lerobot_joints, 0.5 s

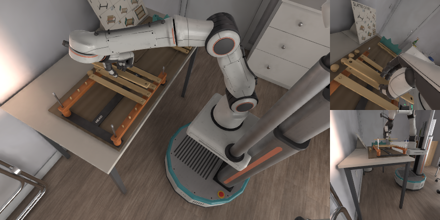R joints -40 26 77 -76 121 81, 567 244 960, 2 -6 -100, 16 -99 6, 22, tips 21 44 177, 34 87 179, 8 88 178, -14 60 79, -31 59 72. Torso joints 382. Base. Camera 60 635 1617, 27 -46 -84, -79 -61 8
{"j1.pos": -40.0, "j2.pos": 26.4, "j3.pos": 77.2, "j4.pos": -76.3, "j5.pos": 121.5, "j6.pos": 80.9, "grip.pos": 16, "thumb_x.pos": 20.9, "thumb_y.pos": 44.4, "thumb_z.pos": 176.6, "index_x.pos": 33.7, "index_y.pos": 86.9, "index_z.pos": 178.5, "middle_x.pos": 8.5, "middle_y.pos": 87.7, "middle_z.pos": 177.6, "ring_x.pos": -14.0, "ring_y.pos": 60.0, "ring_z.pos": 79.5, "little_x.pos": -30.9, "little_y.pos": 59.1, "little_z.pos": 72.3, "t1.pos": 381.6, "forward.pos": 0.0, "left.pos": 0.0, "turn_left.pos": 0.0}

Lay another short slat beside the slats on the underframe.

{"j1.pos": -46.0, "j2.pos": 36.0, "j3.pos": 68.9, "j4.pos": -75.1, "j5.pos": 124.2, "j6.pos": 84.8, "grip.pos": 5, "thumb_x.pos": 25.2, "thumb_y.pos": 79.1, "thumb_z.pos": 163.8, "index_x.pos": 30.8, "index_y.pos": 68.8, "index_z.pos": 172.2, "middle_x.pos": 7.7, "middle_y.pos": 71.9, "middle_z.pos": 170.7, "ring_x.pos": -14.2, "ring_y.pos": 60.3, "ring_z.pos": 79.1, "little_x.pos": -30.1, "little_y.pos": 58.7, "little_z.pos": 73.1, "t1.pos": 381.7, "forward.pos": 0.0, "left.pos": 0.0, "turn_left.pos": 0.0}
